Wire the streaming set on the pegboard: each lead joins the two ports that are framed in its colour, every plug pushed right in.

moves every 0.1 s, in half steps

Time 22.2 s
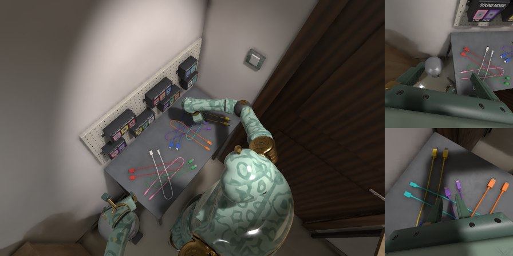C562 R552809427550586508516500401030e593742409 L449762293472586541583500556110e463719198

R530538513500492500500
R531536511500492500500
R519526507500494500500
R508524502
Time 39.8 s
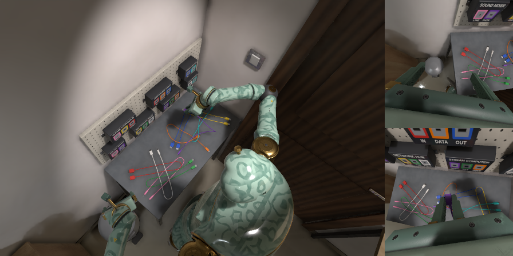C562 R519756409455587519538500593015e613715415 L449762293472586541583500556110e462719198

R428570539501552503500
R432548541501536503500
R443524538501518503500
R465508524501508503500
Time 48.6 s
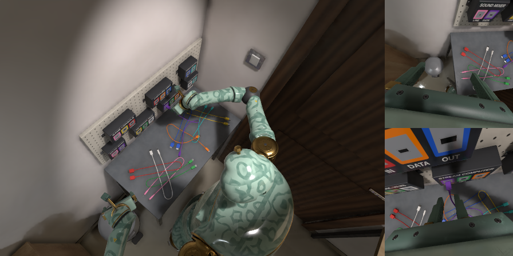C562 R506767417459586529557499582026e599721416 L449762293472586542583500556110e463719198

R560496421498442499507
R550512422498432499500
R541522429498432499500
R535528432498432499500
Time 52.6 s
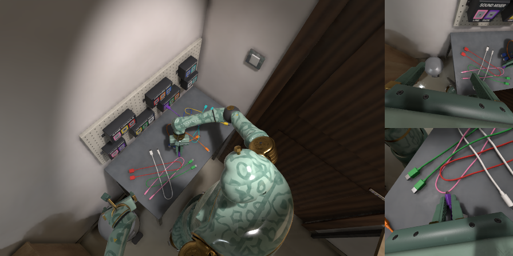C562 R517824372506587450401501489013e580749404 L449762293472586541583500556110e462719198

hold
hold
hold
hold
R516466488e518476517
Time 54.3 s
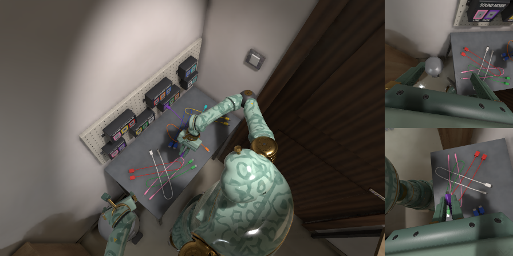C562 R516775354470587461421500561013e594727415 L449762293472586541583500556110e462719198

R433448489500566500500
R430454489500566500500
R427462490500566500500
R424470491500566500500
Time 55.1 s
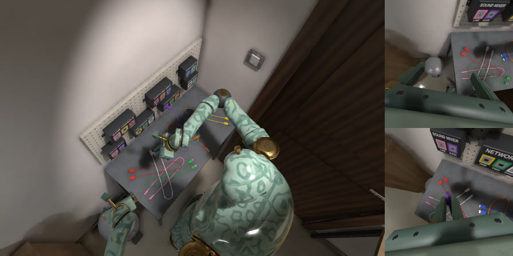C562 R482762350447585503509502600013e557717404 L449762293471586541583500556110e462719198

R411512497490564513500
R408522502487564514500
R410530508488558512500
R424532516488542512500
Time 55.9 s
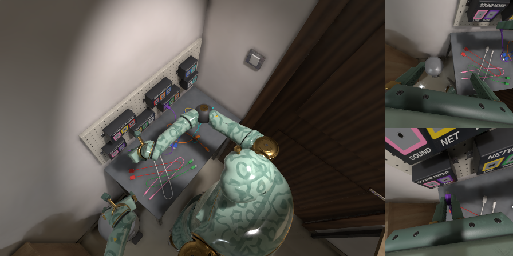C562 R454770353444579525561519577013e539723387 L449762293472586541583500556110e462719198

R502502501500500500500
hold
hold
R491516504
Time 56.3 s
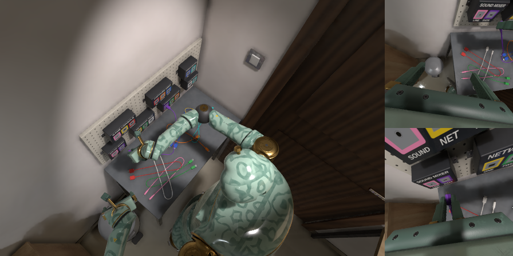C562 R454771353444579525561519577013e539724387 L449762293472586541583500556110e462719198

R479530509
R475526511
R479514513
R485506510
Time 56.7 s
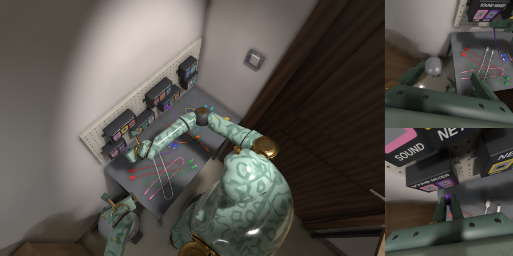C562 R449776356444579525561519577013e538727385 L449762293472586541583500556110e462719198

R488502509
R491500508
R494498506
R495498504
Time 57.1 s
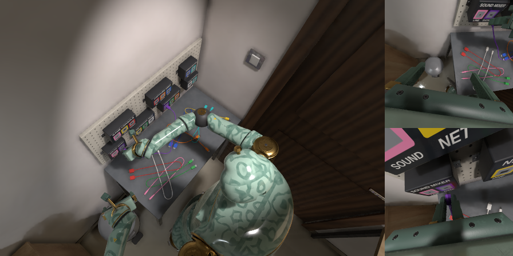C562 R447776357444579524561519577013e537727384 L449762293472586541583500556110e462719198

R495498504
R494498506
R494498506
R495498504
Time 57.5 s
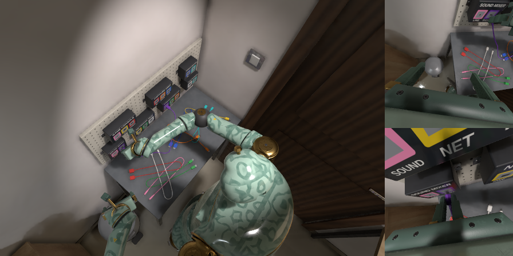C562 R445776359444579524561519577013e537727384 L449762293472586541583500556110e462719198

R495498504
R496500502
hold
hold
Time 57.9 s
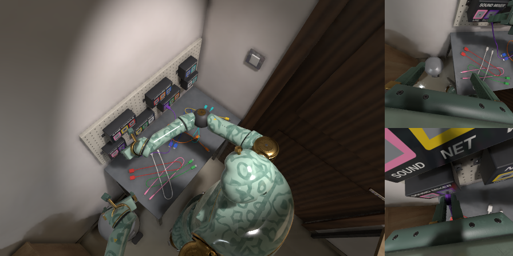C562 R445776359444579524561519577013e537727383 L449762293472586542583500556110e462719198

R494500506
R491502511
R488502512
R486504515501502503500
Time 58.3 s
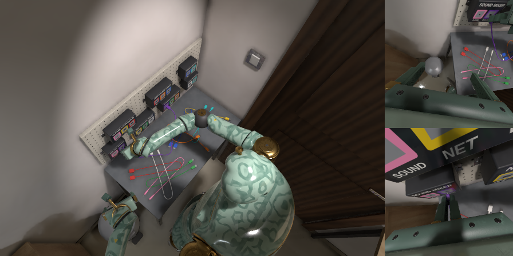C562 R445776359445580524561519577007e536727383 L449761293471586542583500556110e463719198

R485504514503502506500
R485504514505502507500
R486504515503502502500
R486502515498500496500
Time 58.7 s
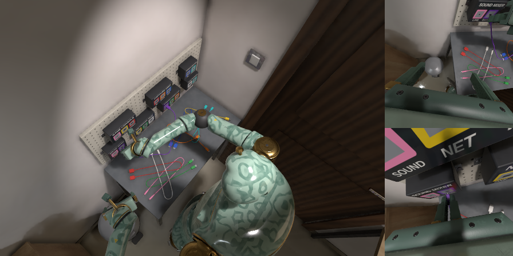C562 R445776358444579524561520577007e536727383 L449761293471586542583500556110e463719198

hold
hold
hold
hold
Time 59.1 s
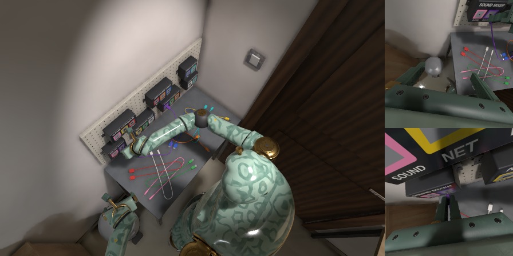C562 R445776359446581522561520577007e536727383 L449761293471586542583500556110e462719198

hold
hold
R485504514504502505500
R484504516505502503500
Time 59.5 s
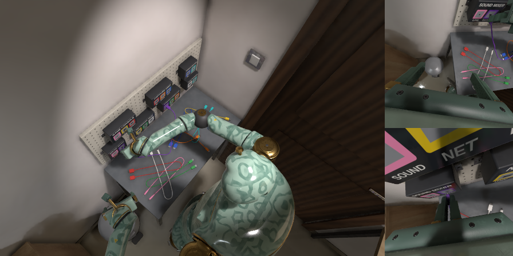C562 R445776359445581523561520577007e536727383 L449761293471586542583500556110e462719198

R485502517500496493500
R485500517496492486500e491482492
R484504516506506510500
R482510515516518537500
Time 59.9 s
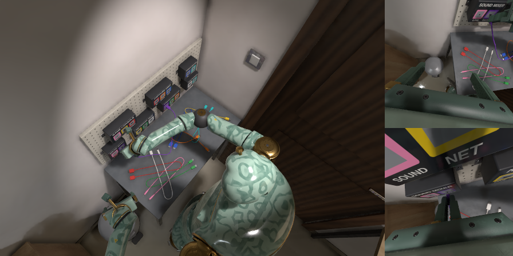C562 R445776359448583522561518577007e536725382 L449761293471586542583500556110e463719198

R484506516510508522500
R485502517500496496500
R485500517499496490500
R485502517501500498500
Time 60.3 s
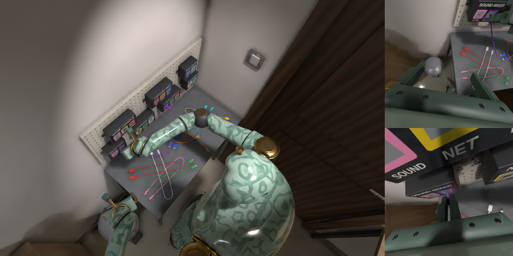C562 R445776358445580523561519577007e536726383 L449761293471586542583500556110e463719198

hold
hold
R492502509
R500500504504502505511
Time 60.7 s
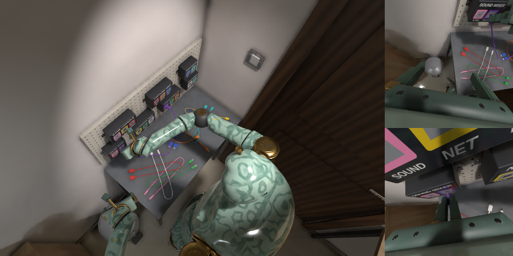C562 R445776359445580524561519577012e536726383 L449762293472586542583500556110e463719198

hold
R505498499
R519478490
R532462484500500500500
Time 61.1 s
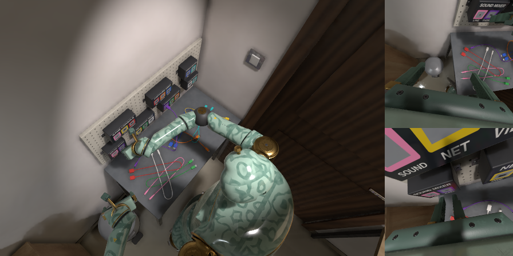C562 R447773358444579525561520577018e537725385 L449762293472586542583500556110e462719198

R545464475
R553468468e510476519
R550456474
R541442485503500495500
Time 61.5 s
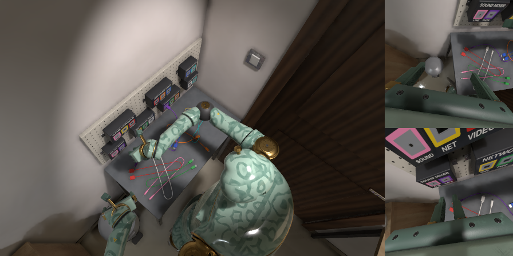C562 R457764352444579525561519577018e540720389 L449762293472586542583500556110e462719198

R534440494510500476500
R532446498517498459500
R545480503512498468500
R561518515505502487500
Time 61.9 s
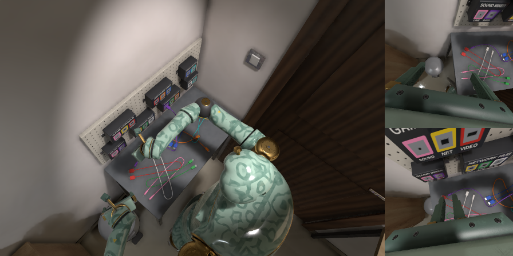C562 R466757352461587531562500578018e537708387 L448762293472586542583500556110e462719198

R572548535501508498500
R573564549500512500512
R565570552499514497500
R558566548499512497500
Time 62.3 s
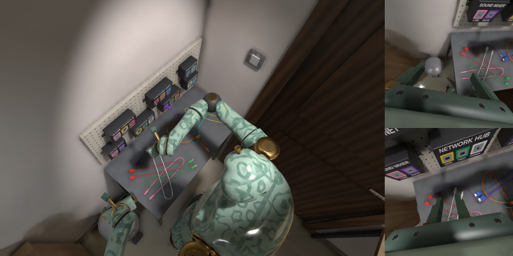C562 R481771363464587534569500573030e547714397 L449762293472586542583500556110e463719198

R552558542501510498500
R541546533
R523526520500502500500
hold
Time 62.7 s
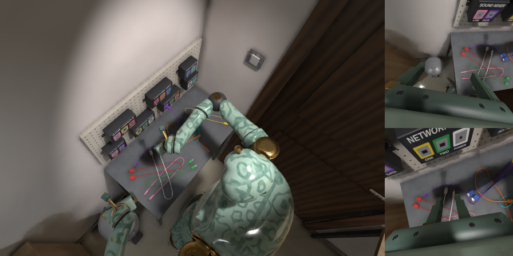C562 R488779369465587536571500570030e554719402 L449762293472586541583500556110e462719198

R501500498
hold
B500500499
B499500490
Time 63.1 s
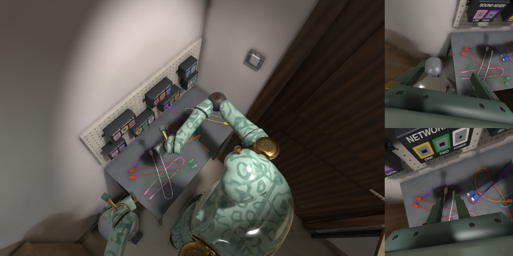C562 R488779369465587536572500570030e554719402 L449762293472586542583500556110e462719198

B498501473
B498503456
B497504445
B497504441
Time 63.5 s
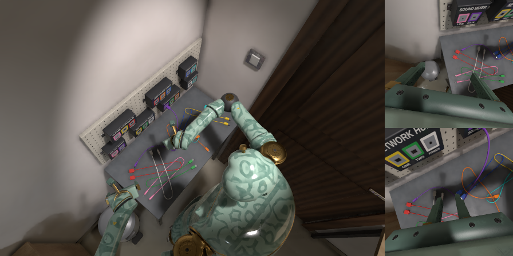C562 R501779378471587540581500559030e569719402 L452762309478586545590500544110e453719211

B497503445
B498502455
B498502470
hold
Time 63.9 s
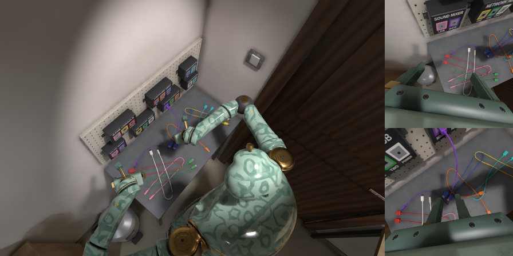C562 R514779385476587543587500549030e586719400 L456762322483587547595500533110e445719226

hold
hold
hold
hold
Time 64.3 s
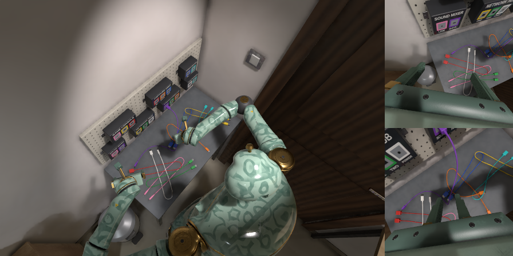C562 R513779385476587543587500549030e586719400 L456762322483586547594500533110e445719226

hold
R503500505500502500500
R522510535500512500500
R541520569500522500500
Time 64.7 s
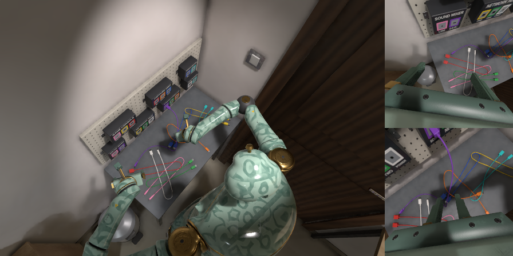C562 R516781390478587545590500544030e588720401 L456762322483586547594500533110e445719226

R554526591499532502500
R559528601499540502500
R561530604500546500500
R561530602501550498500
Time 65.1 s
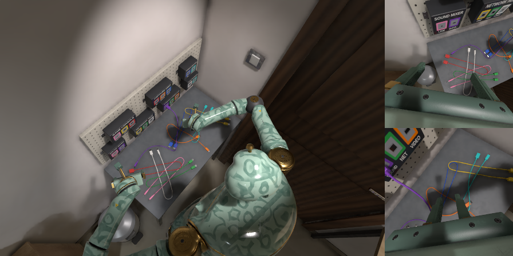C562 R530788412493587549599500513030e600722403 L456762322483586547594500533110e445719226

R561532602500552500500
R562532600502552501500
R562536600502550501500
R559538597500548500500
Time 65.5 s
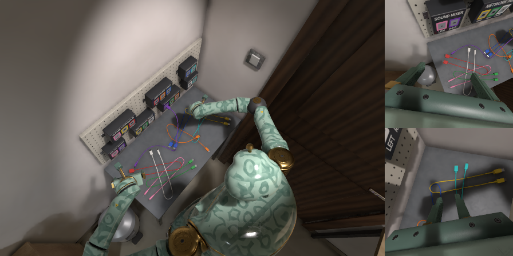C562 R543796435513587548597500475030e605725403 L456762322483586547594500533110e445719226

R556542592500544500500
R550544584502536501500e487518494
R538550564502524501500e481520493
R526548542502514501500
